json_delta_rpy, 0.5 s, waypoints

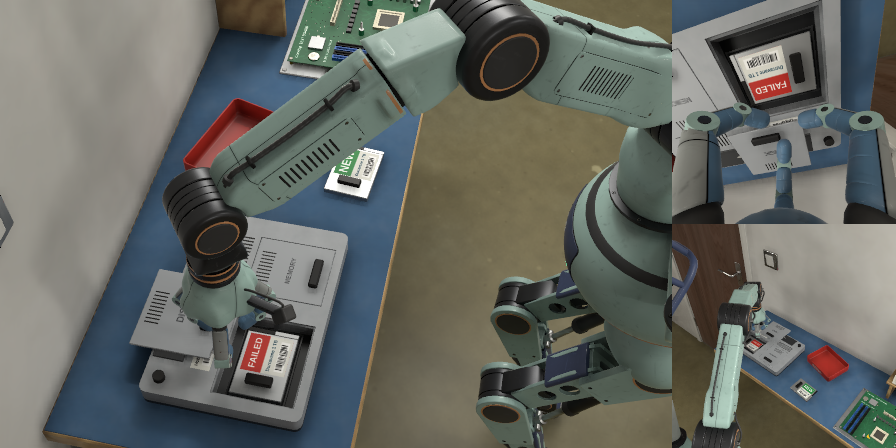R 472 403 71, 0 2 -100, 66 75 1, 34, tips 0 -26 133, 22 13 133, -22 13 133. Base. Camera 182 904 1052, 17 -58 -80, -96 -27 0

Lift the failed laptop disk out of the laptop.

{"arm": {"position": {"x": -46.1, "y": 32.9, "z": -13.3}, "rotation": {"roll": 1.0, "pitch": -1.3, "yaw": 43.3}, "thumb": {"thumb_x": 0.0, "thumb_y": 0.5, "thumb_z": 0.0}, "index": {"index_x": 0.2, "index_y": -0.1, "index_z": -0.1}, "middle": {"middle_x": 0.0, "middle_y": 0.1, "middle_z": -0.1}}}
